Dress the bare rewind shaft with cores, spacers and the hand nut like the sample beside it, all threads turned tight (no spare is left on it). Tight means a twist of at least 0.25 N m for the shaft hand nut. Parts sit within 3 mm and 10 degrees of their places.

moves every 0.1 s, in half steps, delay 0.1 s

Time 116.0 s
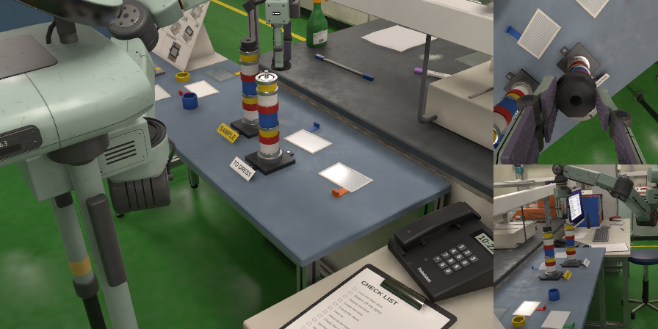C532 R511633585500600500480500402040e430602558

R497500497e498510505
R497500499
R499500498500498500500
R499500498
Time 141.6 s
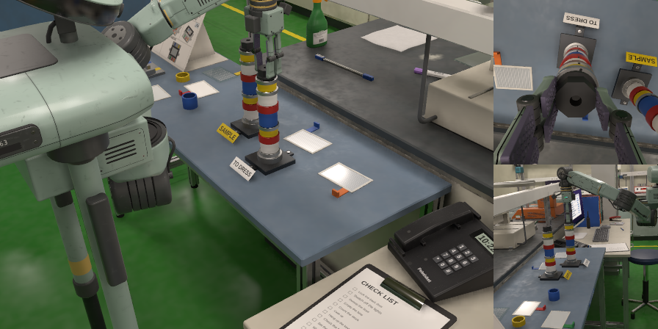C532 R502639586500600500440500580040e422614564

R499500498500614500500e499494498
R500500500500614500500
R499500498501612502500e502498499
R499500498501614502500
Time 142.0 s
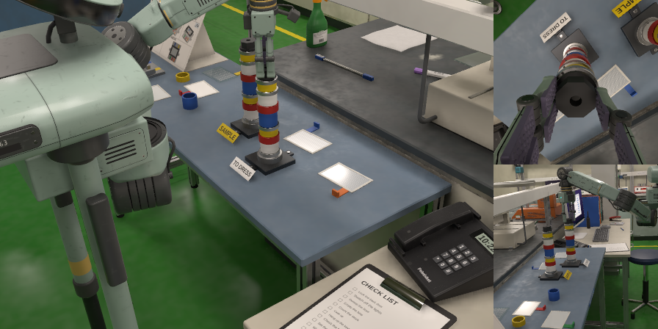C532 R502639586500600500520500598040e422615564

R499500498500612500500e500498500
R500500500498612501500e499498498
R500500500500612500500e499494498
R500500500500614500500e500498500
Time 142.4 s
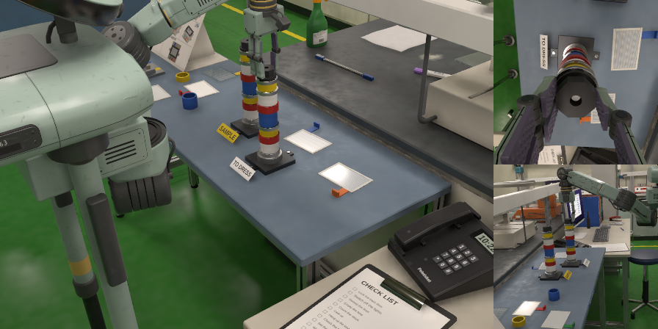C532 R502639586500600500586500551040e422614564

R499500498501612502500e503504501
R499500498501614502500e502500499
R500500500500610500500e500500500
R500500500500614500500e499496498
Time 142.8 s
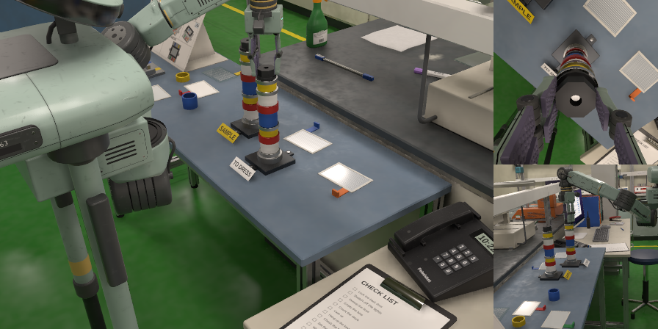C532 R502640586500600500595500470040e422615563

R500500500500604500500
R500500500500574500500
R500500500500538500500
R500500500500514500500
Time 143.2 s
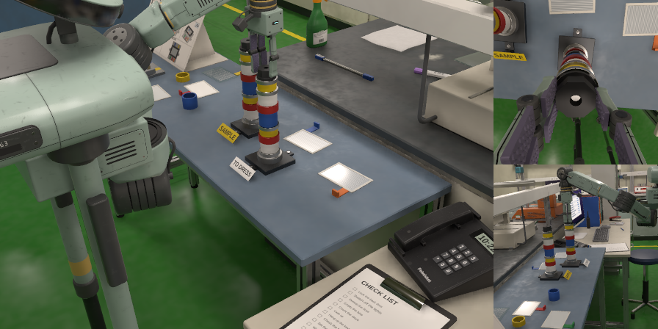C532 R502640586500600500559500419040e423616564

hold
hold
R499500498500500500511
hold
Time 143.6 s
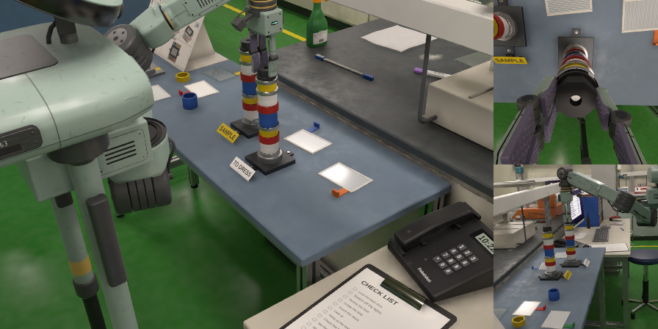C532 R502640586500600500556500417040e423617564

hold
hold
R501500502500492500500
R501500502500456500500e495484493
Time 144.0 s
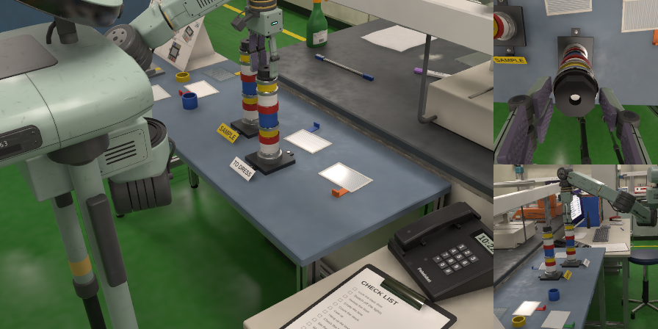C532 R502640586500600500558500418051e423616564

R500500500500418500500
R499498498500402500500
R500500500500398500500
R501500502500398500500
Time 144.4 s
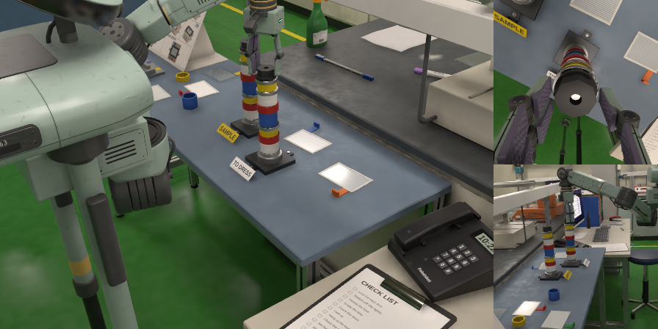C532 R502640586500600500596500473051e421611562

R500500500500398500500e497490493
R500500500499396498500e497498499
R500500500499394498500e499504503
R500500500500396500500
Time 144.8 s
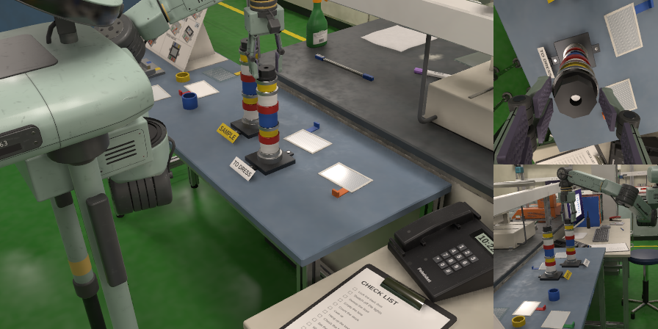C532 R502639586500600500588500547051e421609561

R500500500500396500500e503502501
R500498500500398500500
R500500500500398500500e501508504
R500500500500398500500
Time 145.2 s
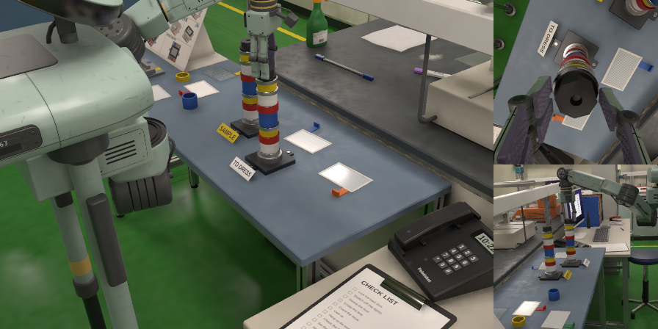C532 R502639586500600500539500592051e421608560

R500502500499398498500e498502501
R500500500500396500500e498500501
R500500500500398500500e501504504
R500500500500396500500e500502500
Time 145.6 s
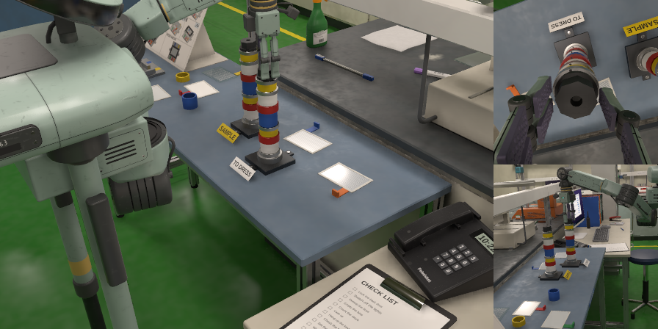C532 R502640586500600500464500593051e421609561

R500500500500398500500e499496496
R500500500500396500500e500500500
R500498500500404500500
R500500500500434500500e499496498
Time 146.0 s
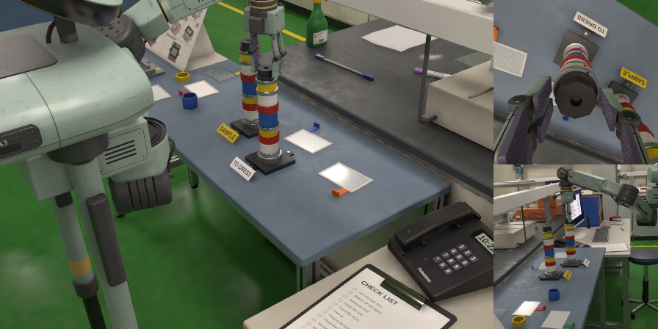C532 R502640586500600500406500535051e421608560

R500500500500464500500
R500502500500486500500e500508504
R500500500500496500500
hold
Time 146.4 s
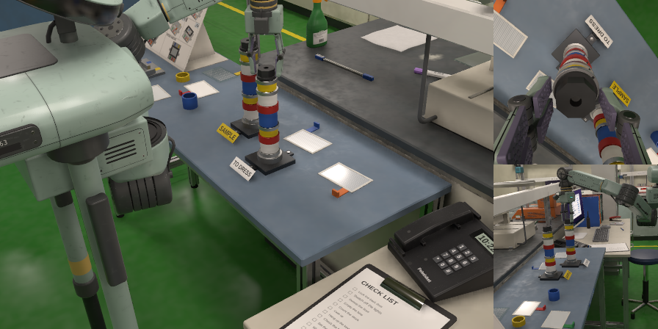C532 R502640586500600500402500519051e421609560

R500500500500500500479
hold
hold
hold
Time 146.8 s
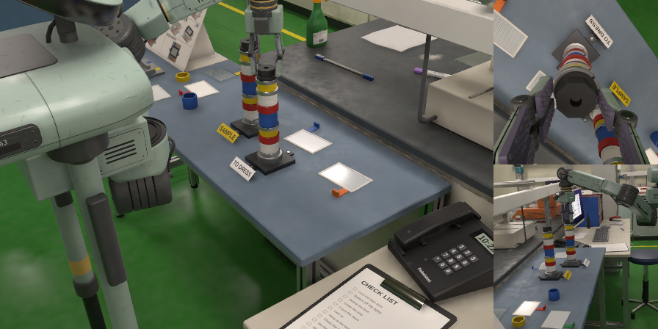C532 R502640586500600500402500518045e421609561

hold
hold
R500500500500508500500
R500500500500542500500
